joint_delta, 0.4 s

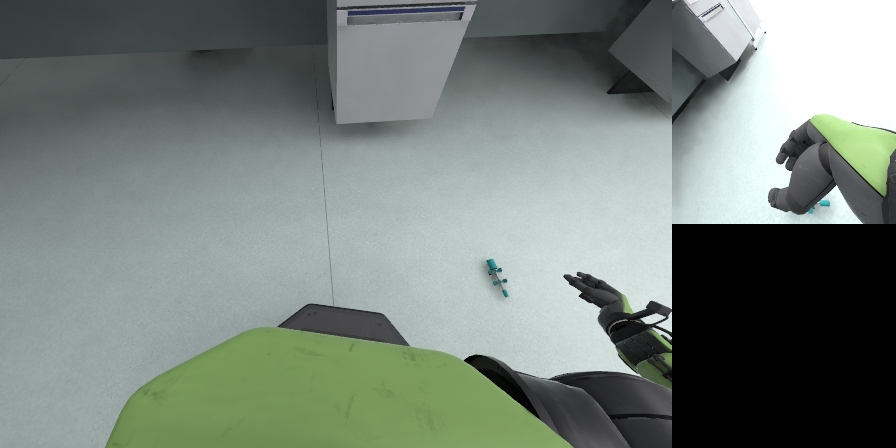R joints -31 62 71 3 161, 393 -594 311, 78 39 -48, 23 -90 -36, 31, tips 15 24 124, 24 70 125, 6 70 125, -10 40 66. Torso joints 221. Base. Camera 115 8 958, 48 6 -87, 13 -99 0

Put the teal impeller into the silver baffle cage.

R500500500500500499t500501500i500500500m500499499r500500500 T493
